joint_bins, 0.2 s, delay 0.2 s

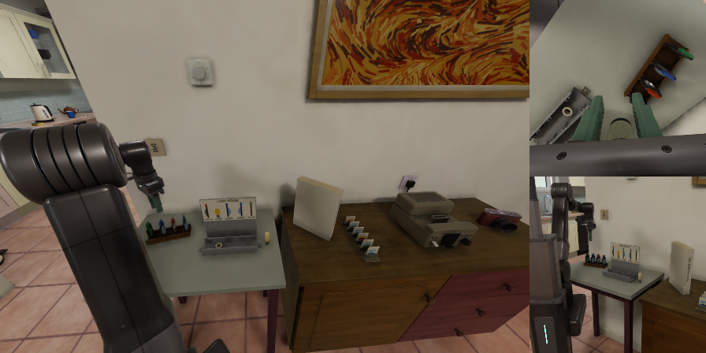R joints 7 33 66 0 81 -107, 588 -129 248, -1 0 -100, 98 18 -1, 32. Torso joints 445. Base. Camera -101 -63 679, 64 -60 -47, -68 -73 0

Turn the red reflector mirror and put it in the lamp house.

131 146 112 127 127 59 75 128 128 128 128
